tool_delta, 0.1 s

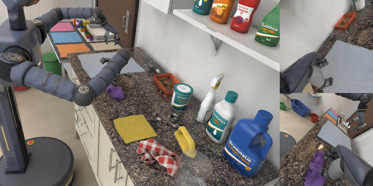R -72 698 1136, 2 100 -3, -38 3 92, 32, tips 15 23 124, 21 70 125, 4 70 125, -12 71 122, -28 72 109. L -126 642 1541, 0 100 0, -100 0 -6, 45, tips 15 -17 124, 21 -76 125, 4 -77 125, -13 -77 122, -28 -78 109. Base. Camera 1509, 7 56 82, 99 -12 0

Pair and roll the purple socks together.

R499497498496500501501t500500500i500501500m500500500r500500500l500500500 L500500500500500500499t500500500i500499500m500500500r500500500l500501500 B500500500
